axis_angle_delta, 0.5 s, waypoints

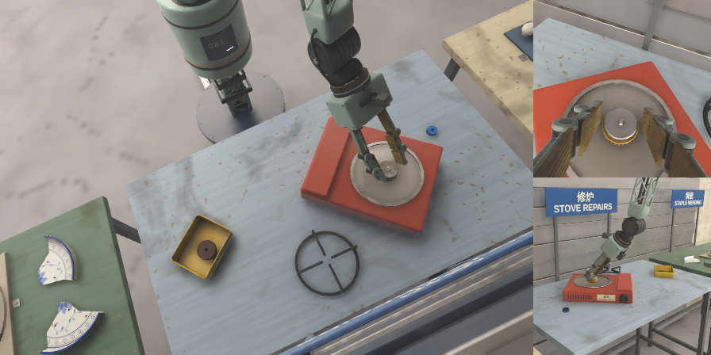R 861 236 117, 62 18 -76, 27 -96 0, 62. Camera 1117 -103 943, -41 4 -91, 40 91 -14

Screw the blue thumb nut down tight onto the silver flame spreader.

position: -0.6 1.8 3.1; rotation: -0.33 0.87 0.37 4.1; gripper: 4.6
